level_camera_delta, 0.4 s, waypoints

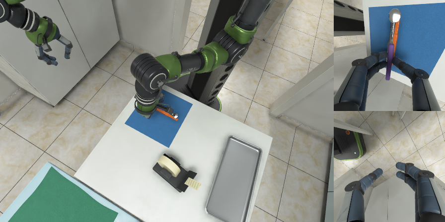R -359 527 471, 0 100 0, -87 0 -50, 29, tips 0 -23 145, 12 22 146, -12 22 146. L -2 597 322, 21 90 39, -42 45 -79, 8, tips 0 14 145, 12 -11 146, -12 -11 147. Base. Camera 669, 6 89 45, 100 -7 0

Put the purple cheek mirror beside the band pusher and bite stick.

R500500500500500500501t500500500i500500500m500500500 L500515500500500500492t500493498i500505498m500506498
